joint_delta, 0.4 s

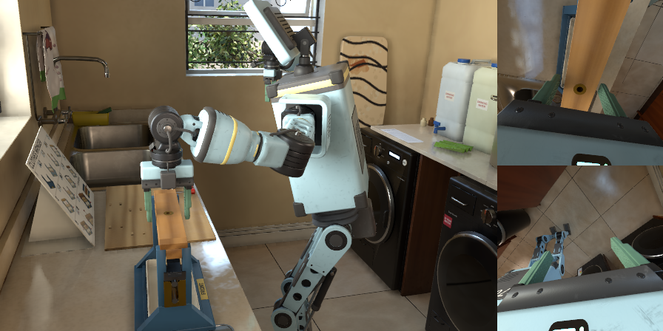R joints 134 86 -79 134 -59 116 -125, 248 -376 293, 0 0 -100, 0 -100 0, 110. L joints 103 101 -70 72 85 -107 -92, 239 755 216, 0 0 -100, -89 -46 0, 72. Torso joints 483. Base. Camera -174 1678 666, 23 -92 -31, -97 -25 3

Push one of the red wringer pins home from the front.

L507478558477466442490500 B500500500
